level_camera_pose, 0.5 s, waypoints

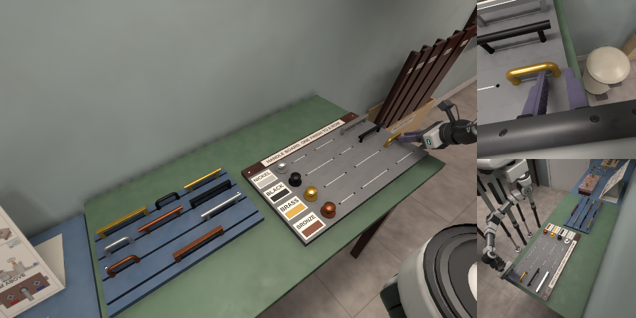R 539 567 617, -36 65 67, 85 -5 52, 24. Base. Camera 613, -6 71 70, 100 8 0
R635642404464565567585495552024 B500500500

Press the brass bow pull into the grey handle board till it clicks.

R637638401463565567585495552024
